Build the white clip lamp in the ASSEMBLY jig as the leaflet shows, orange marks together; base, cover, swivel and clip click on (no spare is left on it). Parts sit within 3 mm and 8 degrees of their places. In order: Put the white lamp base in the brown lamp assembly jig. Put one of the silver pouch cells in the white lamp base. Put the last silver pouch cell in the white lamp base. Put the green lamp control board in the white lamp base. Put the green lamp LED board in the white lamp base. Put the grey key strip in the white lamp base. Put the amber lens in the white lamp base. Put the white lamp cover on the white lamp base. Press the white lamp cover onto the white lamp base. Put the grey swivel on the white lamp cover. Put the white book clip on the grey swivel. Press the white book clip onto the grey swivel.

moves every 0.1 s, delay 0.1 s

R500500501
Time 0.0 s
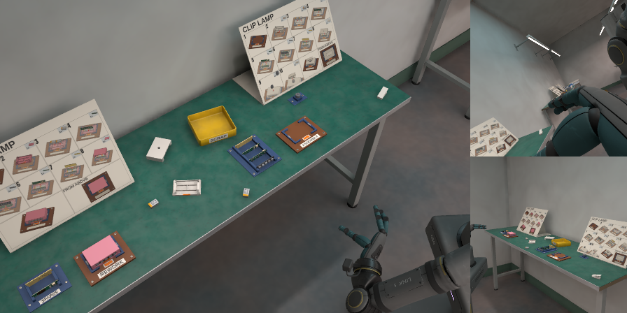C550 R574754410464513592588471538081t513490603i518589604m503590605e627708365

R500497501
R500490501e500490500
R500481501e500481500
R500475501e500475500
R499476501e500476500
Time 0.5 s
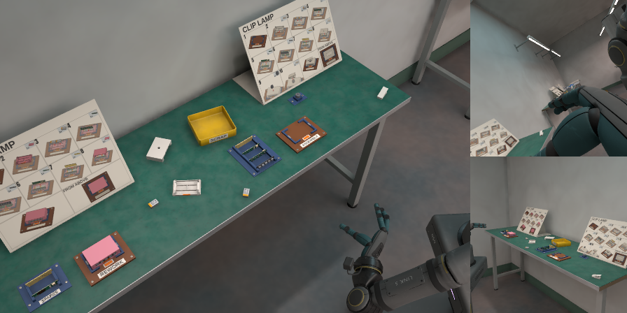C550 R574751410464513592588471538081t513490603i518589604m503590605e628705365

R499481501e499480500
R499489501e499489499
hold
hold
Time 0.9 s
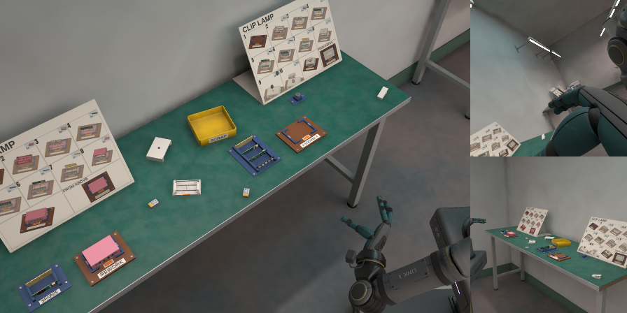C550 R574744410464513592588471538081t513490603i518589604m503590605e627698365

hold
hold
B501500499
B504501494
B511502485
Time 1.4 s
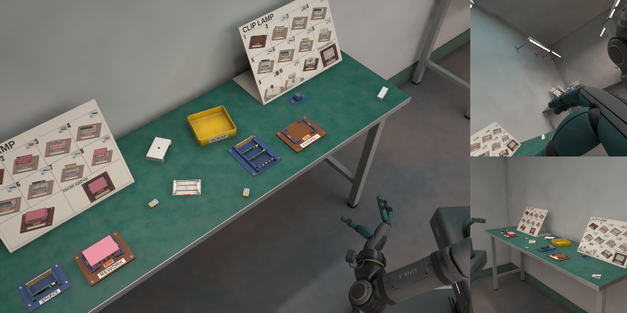C550 R574744410464513593588471538081t513490603i518589604m503590605e627698365

R499500501 B519503474
B527503463
B534504453
B540504444
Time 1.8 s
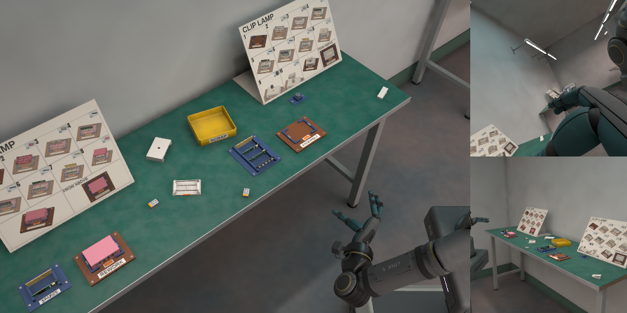C550 R567744415471513595590471532081t513490603i518589604m503590605e618698367

B546505436
B551505429
B555505424
B558505420
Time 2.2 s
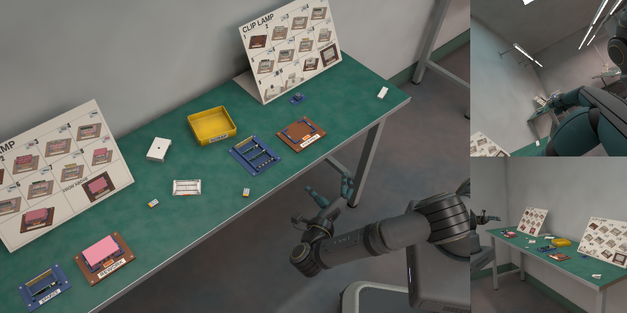C550 R552744433488513598594471516081t513490603i518589604m503590605e593698377

B560505416
B562505414
B562505415
B561506417
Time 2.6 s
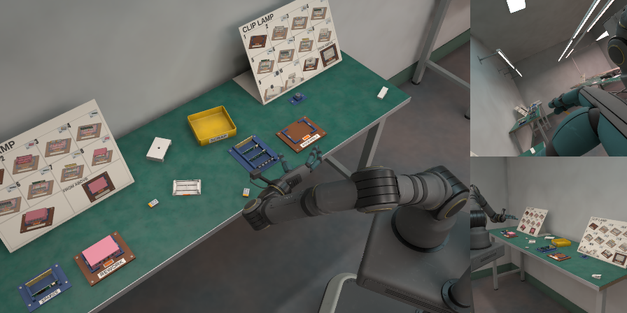C550 R537744459511513599595471493081t513490603i518589604m503590605e564698395

B558505419
B555505423
B551505429
B546505436
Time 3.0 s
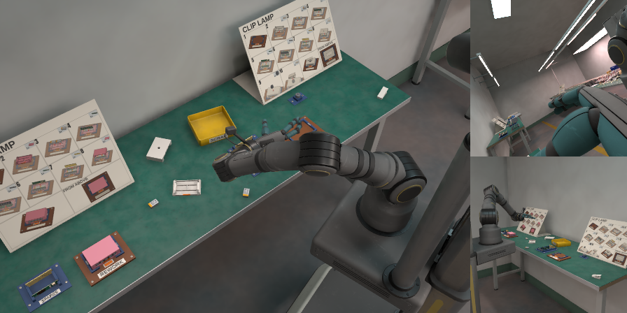C550 R529744485531513594592470474081t513490603i518589604m503590605e540698420

B540504444
B533504453
B526503463
B519503474
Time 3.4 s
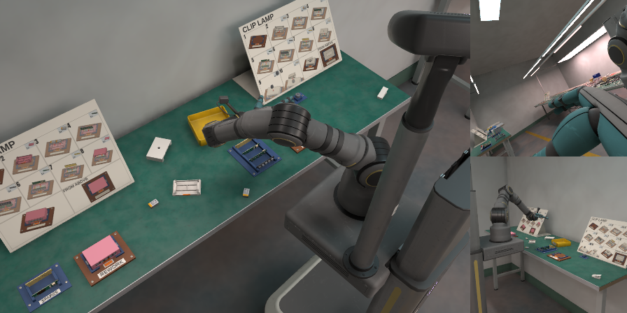C550 R526744510548513587585470457081t513490603i518589604m503590605e527698440

B512502485
hold
hold
hold
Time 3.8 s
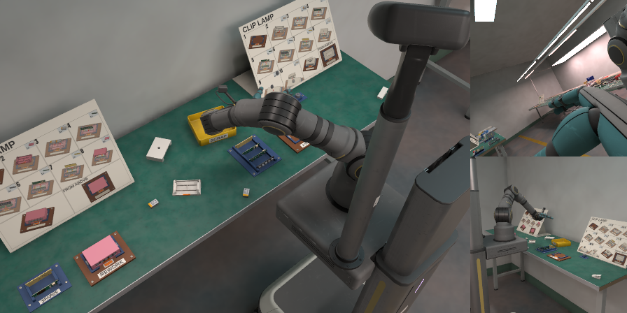C550 R526744517553513584583470453081t513490603i518589604m503590605e523698447

hold
hold
hold
Ri499500500m500489500
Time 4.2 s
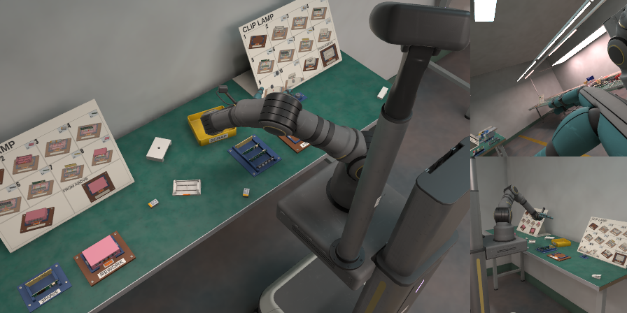C550 R526744516553513584583471453081t513490603i518589604m503590605e523698447

Ri497500500m500467492
Ri496500500m501452473
Ri496500500m502460461
Rm502479465
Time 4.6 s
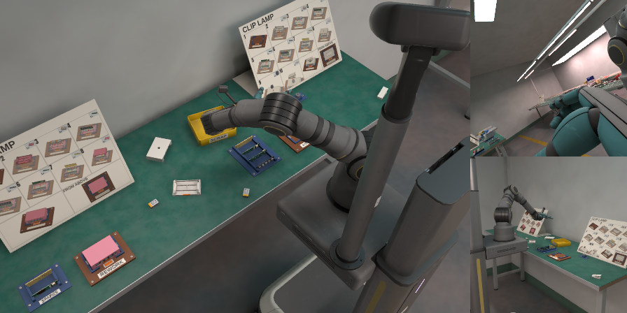C550 R527744516553513584583471453071t513490603i515589604m503558597e523698447

Rm501494481
hold
hold
Rm500500499
R502502501501501503500
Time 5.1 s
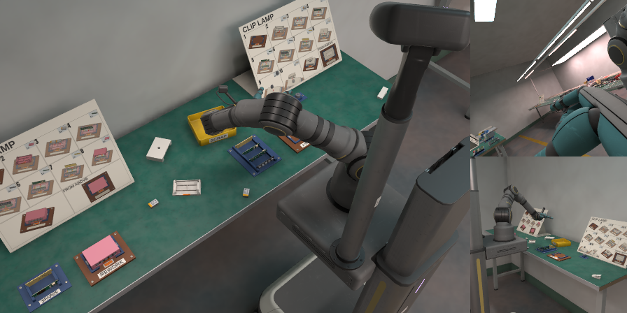C550 R527744516553513584583471453060t513490603i513588604m505537563e523698447

R505505502502502507500
R509510502504504514500
R512515502506507520500e507491511
R514520501509511527500e511487515
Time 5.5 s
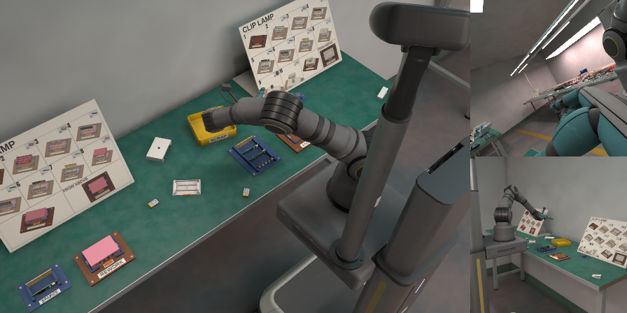C550 R528746517554516583584481449060t513489603i513588604m505537562e524697447

R514524499512516534500e514485518
R512527496516522539500e517482519
R508528492520530543500e521481520
R500528490523538546500e524479521
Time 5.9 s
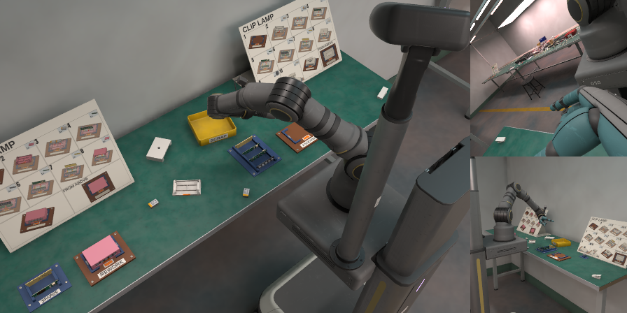C550 R533756515561527574570525433060t513489603i513588604m505537562e528692453

R490525488525547548500e528478519
R478519488525556549500e532476518
R466510490524566549500e536476515
R451500492520574548500e538477511
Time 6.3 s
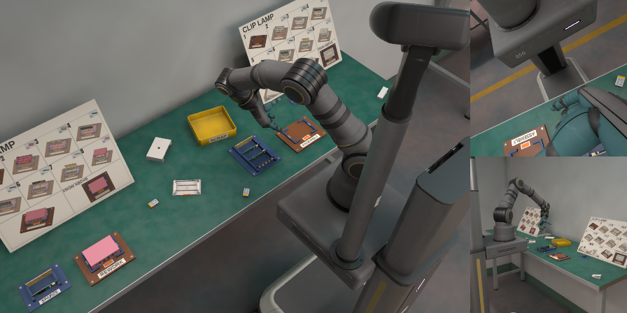C550 R531764510573546550509566426060t513489603i513588604m505537562e537685460

R432491491515579549500e538478503
R413485483509579550500e535478493
R404483472503572548500e529480484
R408485460498562543500
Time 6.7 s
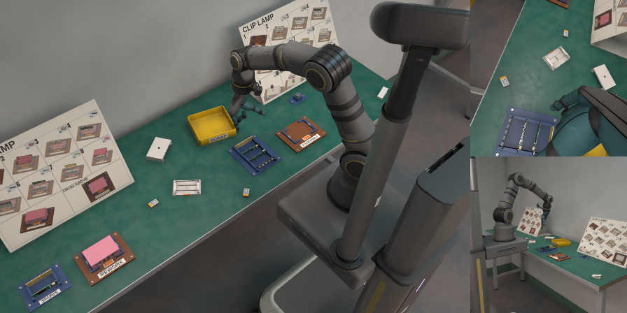C550 R508765504556583497418554479060t513489603i513587604m505537562e550677462

R421487453495553537500
R438488452492549532500
R456488456491547528500
R473489463489545525500
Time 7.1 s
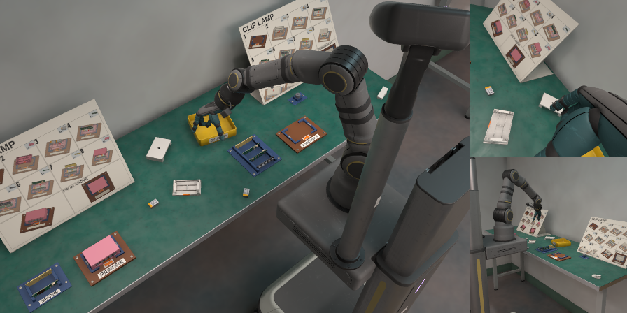C550 R474759486492595470414509550060t513489603i513587604m505537562e557672455

R488490470490543522500
R500491478490540519500
R510493485492537517500
R516494490494533515500
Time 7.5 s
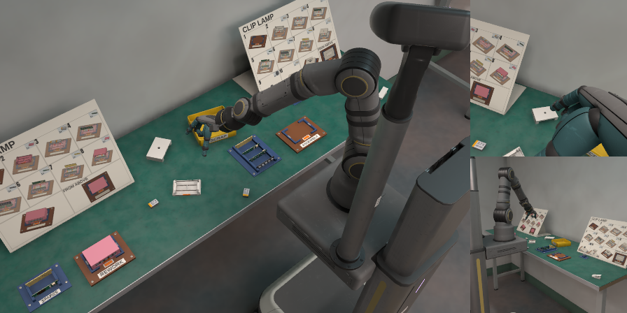C550 R468756475453584474451499587060t513489603i513587604m505537562e563669449

R520496494495529513500
R521497497497525510500
R520499499498520508500
R517499500499515505500
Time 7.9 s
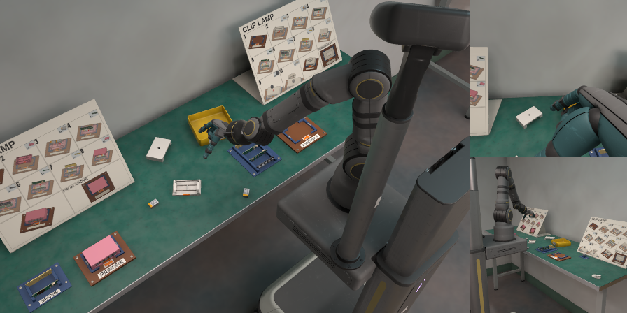C550 R475754474433574490485500599060t513489603i513587604m505537562e569668446

R512499500499510504500
R507499501
hold
hold
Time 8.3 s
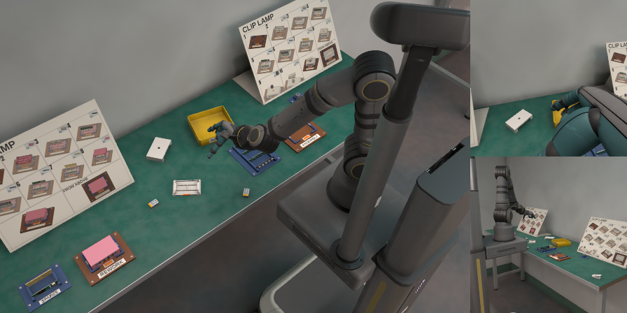C550 R479753474429570497497500600060t513489603i513587604m505537562e571668444

hold
hold
hold
R500500502
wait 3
R494517503t500502501i500497501
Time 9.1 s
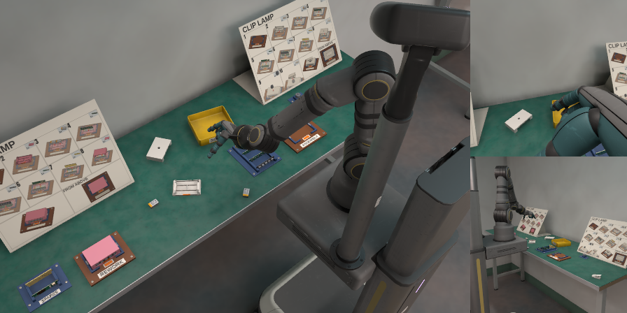C550 R479754474429571497496500600060t513489603i513587604m505537562e571668445

R488536504500501500500t500505501i500495501
R483550504e442516507
R482552504t500502501i500499500
R483551504t500511502i500492501m500500499
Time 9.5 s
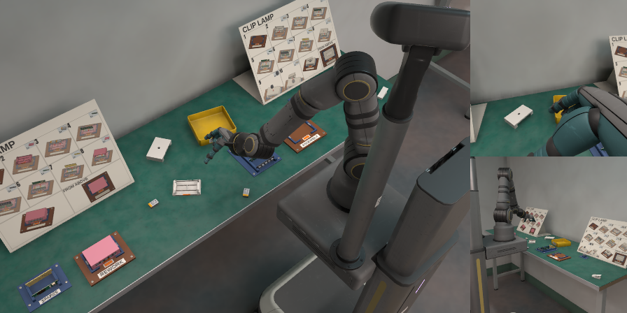C550 R475764475429571498497500600054t513493604i513581606m505537562e559671447

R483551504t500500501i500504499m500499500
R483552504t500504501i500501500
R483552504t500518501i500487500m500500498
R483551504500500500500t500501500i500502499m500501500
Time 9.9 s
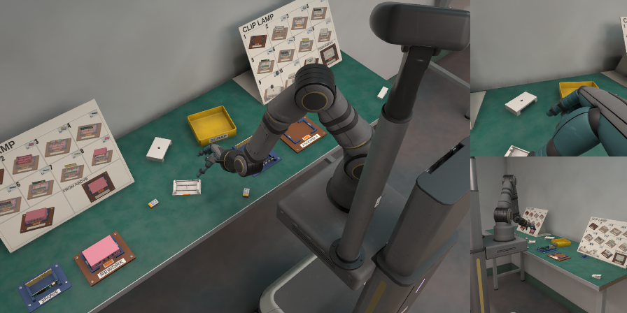C550 R469782476429571498497500600048t513497605i513578607m505536562e539681449

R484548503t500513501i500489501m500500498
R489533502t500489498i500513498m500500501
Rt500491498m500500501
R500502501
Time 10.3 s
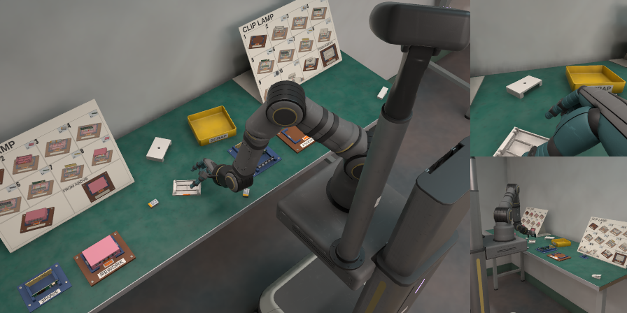C550 R463800477430571498497500600035t513507607i513572608m505536561e526695451

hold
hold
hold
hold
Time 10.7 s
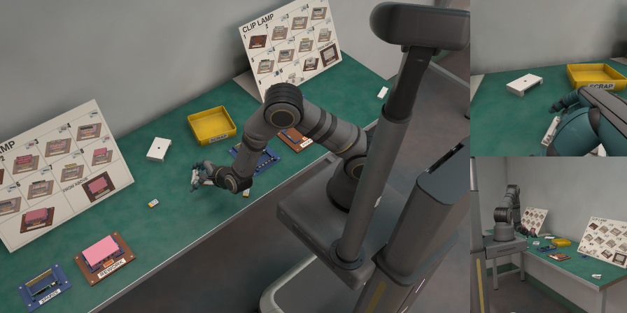C550 R463800477429571498497500600051t513497605i513583606m505537562e525696451

R515502507500502500500
R530505514500504500500
R541507519500506500500
R540507518500506500500
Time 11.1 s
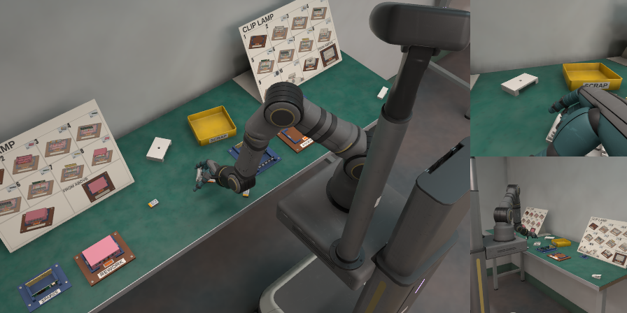C550 R465801478430571499499500600051t513496605i513583606m505537562e526695452

R527504513500505500500
R513502507
hold
hold
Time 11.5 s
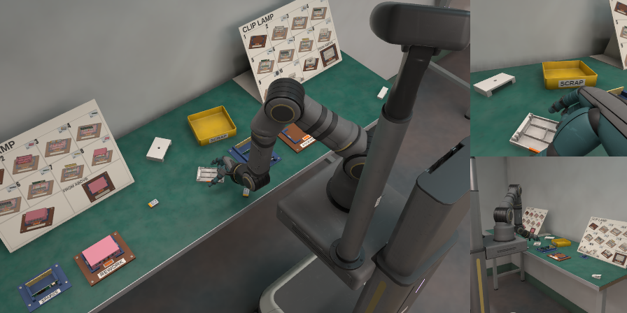C550 R477803484429571504505500600051t513496605i513583606m505537562e526695455

hold
R501505509
R501510516
R500514517
R497514511
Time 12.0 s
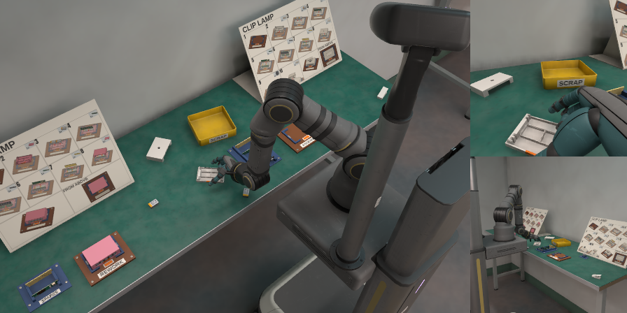C550 R478805487430571504506500600051t513496605i513583606m505537562e525697456

R495513505
R495512503
R496507501
hold
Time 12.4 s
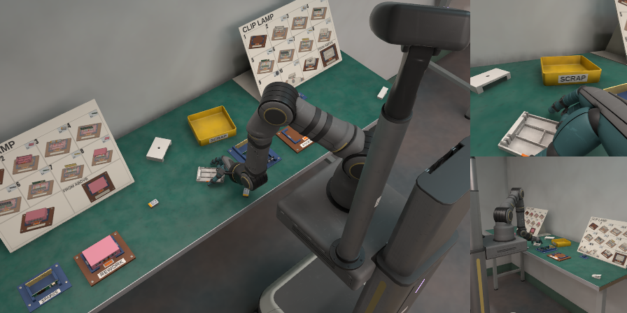C550 R476810489430571504506500600051t513496605i513583606m505537562e523701458

R500500500
hold
hold
R500501501t500503498i500496497
R500502501t500505495
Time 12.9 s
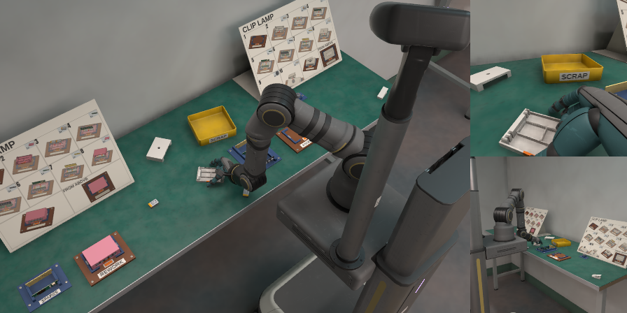C550 R476811489430571504506500600051t513496605i513582606m505537562e522702458

R500503501t500506494i500496495
R501503500t499505494i500496494
Rt499505494i499496494
Rt499505493i499495494
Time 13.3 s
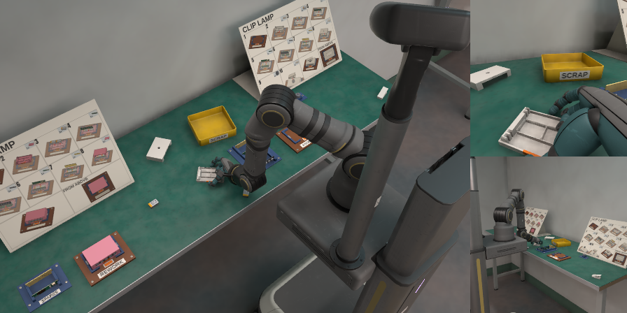C550 R475812489430571504506500600041t513503598i513576600m505537562e522703458

R500500501t499505493i499496494
Rt500502499i500499500
Rt501503502i501496502m500500499
Rt500505503i501491502m500500497
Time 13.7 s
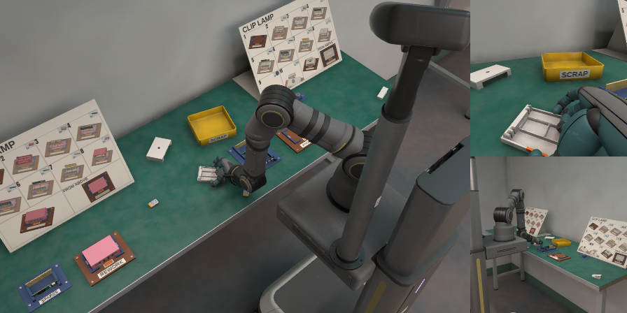C550 R475812489430571504506500600036t513507593i512575595m505537562e522704458

Rt500508501i501488500
Rt500509500i501490499m500500497
Rm500500497
R500499500
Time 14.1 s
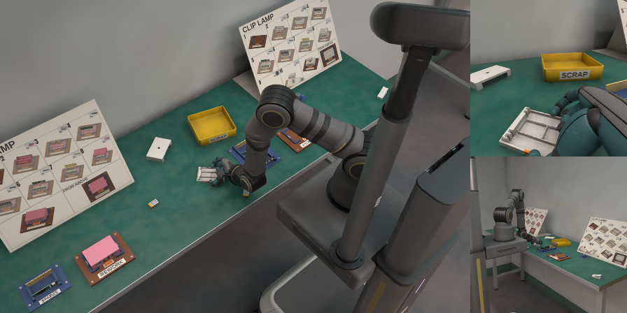C550 R475811489430571504506500600033t513508595i513571597m505537559e522703458

R500492500t499506499i500493499m500500497
R502483501t500506499
R511474507500497500500
R522473515500494500500t501507499i501493499m500500498
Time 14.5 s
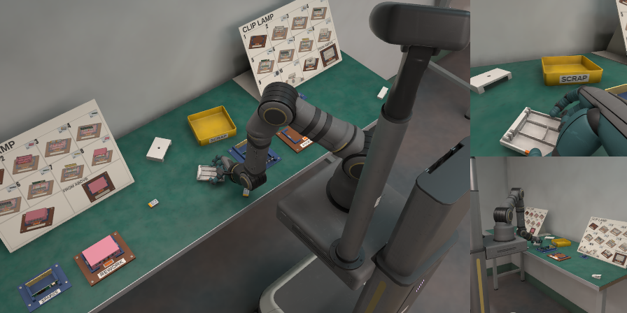C550 R476808489430571504505500600032t513509595i513570597m505537556e523701458

R536480525500490500500
R546490531500488499500
R552497534500486499500t500507499m500501498e520495533
R553499535500485499500e520499535
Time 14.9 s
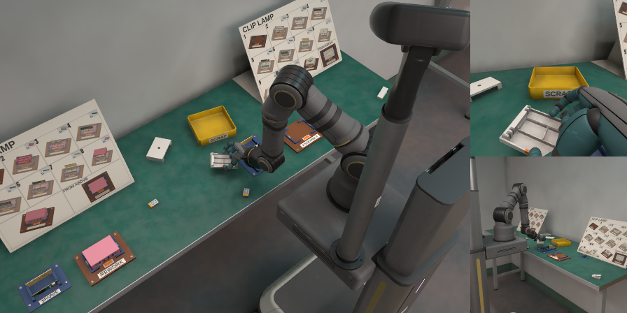C550 R486802496430571497495500600032t513509595i513570597m505537554e531693464

R554500534500485499500e522502536
R554500534500485499500e524504536
R554500534500485499500e525506535
R553499534500485499500e524508533
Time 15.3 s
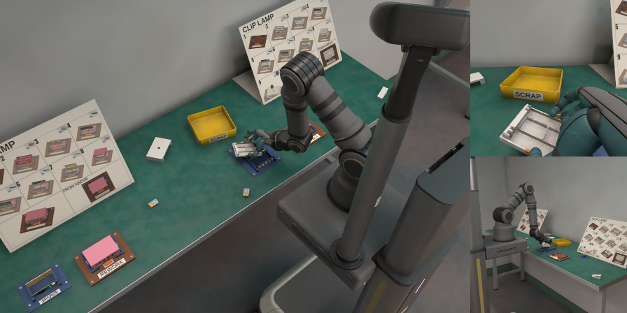C550 R505801509433572485478499597032t513509595i513570597m505538553e538693477

R553500533500485499500e523511531
R553499533500485499500e523514529
R553500533500485499500e523517528
R553499534500485499500e523519527
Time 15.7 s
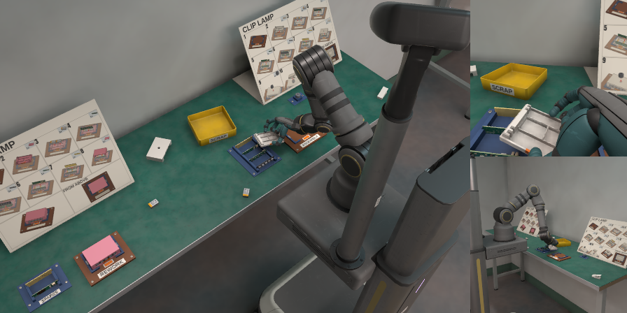C550 R527801522438573472458499591032t513510595i513570597m505538552e547697488

R552500534500485499500e522522526
R551501532500485498500
R541508525500488499500
R529513517500492499500
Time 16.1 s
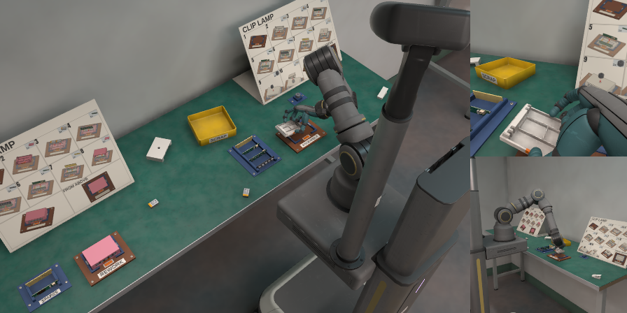C550 R543801533444574462444500583032t513510595i513570597m505538552e555705498

R515512509
hold
R501502501501500500500
R499500500
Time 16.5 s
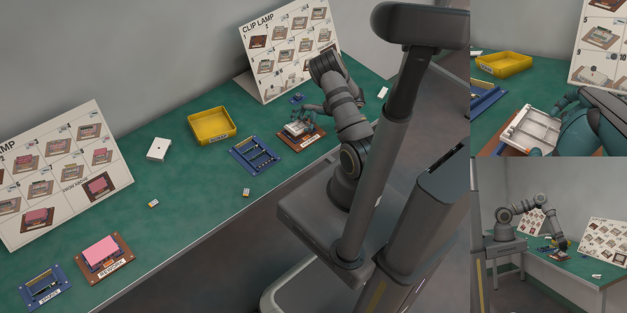C550 R551805537447574458438500578032t513510595i513570597m505538552e559711503

hold
hold
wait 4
R500499498505501495500
R501499496509502490500
